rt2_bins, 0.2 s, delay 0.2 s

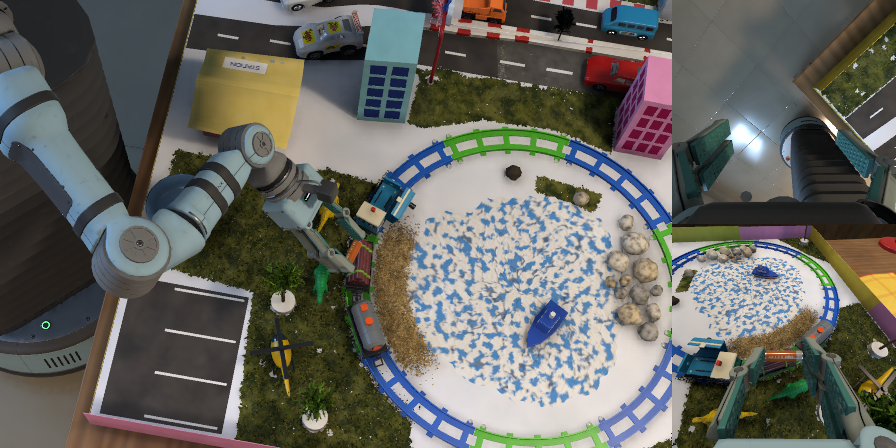R 345 -576 112, 31 -64 -70, -87 -49 7, 48. L 553 212 154, 0 0 -100, 0 -100 0, 120. Camera -81 -1031 1653, 26 29 -92, 81 -58 4

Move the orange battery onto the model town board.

0 116 162 112 135 125 129 166 128 128 128 128 128 128 0
